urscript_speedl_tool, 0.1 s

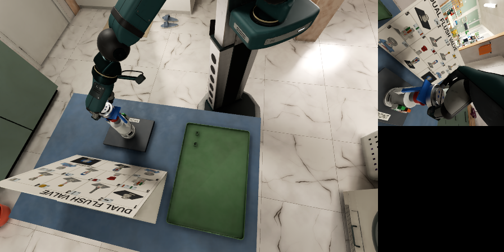R -325 498 290, -35 92 19, -49 -1 -87, 34, tips 15 12 124, 15 79 125, 6 43 72. Base. Camera 1582, -7 91 40, 100 7 0

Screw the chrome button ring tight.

speedl(in_tool([-0.004, 0.003, -0.006, 0.30, 1.16, 1.56]), a=5)
rq_move(205)
set_thumb([0.000, 0.000, 0.000])
set_index([0.000, 0.000, 0.000])
set_middle([0.000, 0.000, -0.010])
set_base([0.000, 0.000, 0.00])
